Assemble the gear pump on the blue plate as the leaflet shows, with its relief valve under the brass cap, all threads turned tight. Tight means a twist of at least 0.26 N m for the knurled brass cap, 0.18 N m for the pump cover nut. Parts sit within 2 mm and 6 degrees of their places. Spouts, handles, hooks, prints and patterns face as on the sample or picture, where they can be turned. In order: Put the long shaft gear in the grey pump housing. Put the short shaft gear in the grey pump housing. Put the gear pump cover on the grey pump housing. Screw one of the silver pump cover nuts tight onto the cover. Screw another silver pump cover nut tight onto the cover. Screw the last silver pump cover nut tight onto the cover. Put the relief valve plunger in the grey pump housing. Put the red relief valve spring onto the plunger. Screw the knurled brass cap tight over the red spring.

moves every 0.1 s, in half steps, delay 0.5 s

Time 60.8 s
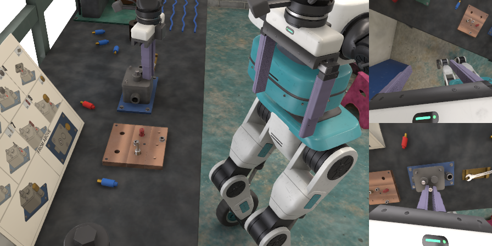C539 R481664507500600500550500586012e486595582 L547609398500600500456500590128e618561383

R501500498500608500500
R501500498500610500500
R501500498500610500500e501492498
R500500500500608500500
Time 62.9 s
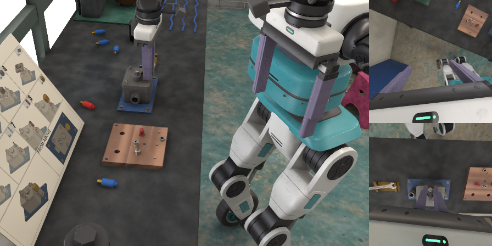C539 R481664507500600500484500401019e486592582 L547609398500600500456500590128e618562383

R500502500500390500500
R500500500500390500500
R500500500500392500500
R500500500500392500500e500502500
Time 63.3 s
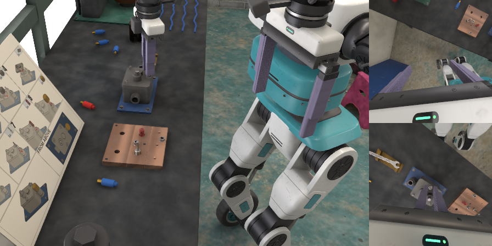C539 R481660507500600500555500416019e487591582 L547609398500600500456500590128e618561383

R500500500500390500500
R500500500500390500500
R500500500500390500500
R500500500500390500500
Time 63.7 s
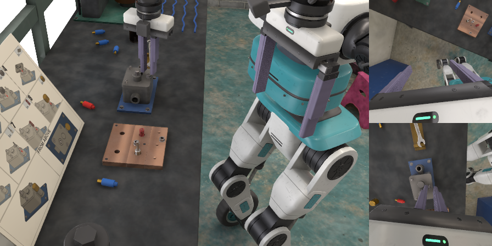C539 R481660507500600500599500485019e486593582 L547609398500600500456500590128e618561383

R500500500502392501500e499502498
R500500500502392501500
R500500500500390500500
R500500500501390498500e500500500
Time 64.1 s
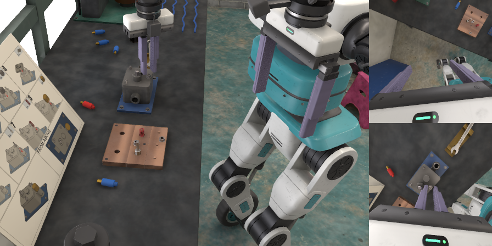C539 R481660507500600500577500564019e486594582 L547609398500600500456500590128e618561383

R500500500500392500500
R500500500500392500500
R502504501500398500500
R500516500500436500500
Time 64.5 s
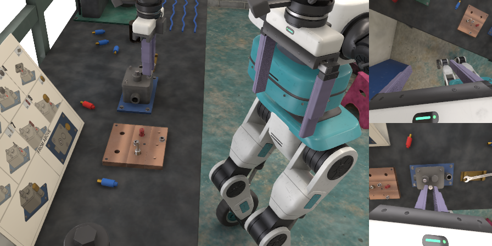C539 R481660507500600500504500600019e486596582 L547609398500600500456500590128e618561383

R500528500500478500481
R500522500
hold
hold
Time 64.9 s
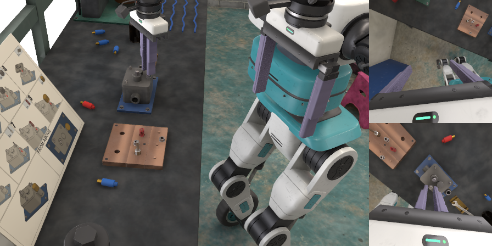C539 R481660507500600500430500572019e486597582 L547609398500600500456500590128e618562383

R500500500
hold
R500500500500508500500
R500500500500546500500
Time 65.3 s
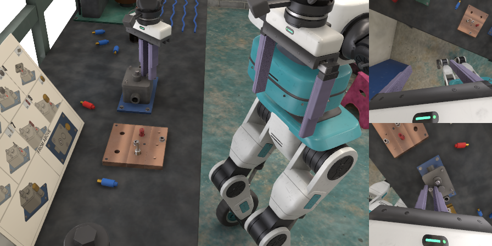C539 R481664507500600500424500565019e486598582 L547609398500600500456500590128e618562383

R500500500500588500500e501490498
R500500500500606500500
R500500500500608500500
R500500500500610500500
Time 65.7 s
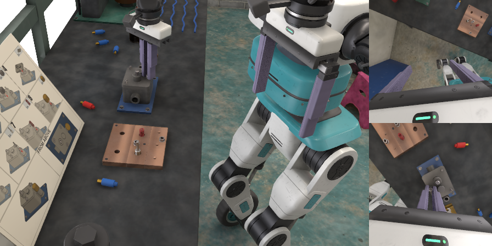C539 R481664507500600500425500567012e486598582 L547609398500600500456500590128e618562383

R500500500500610500500
R500500500500608500500e501492498
R500500500500608500500
R500500500500610500500
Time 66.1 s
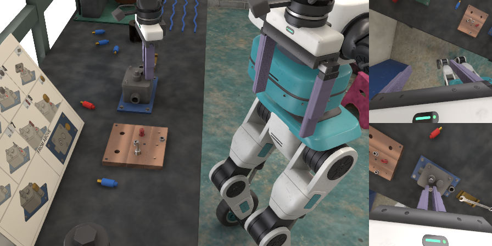C539 R481664507500600500490500599012e486597582 L547609398500600500456500590128e618561383

R500500500500610500500
R500500500500610500500e501490498
R500500500500610500500
R500500500500608500500
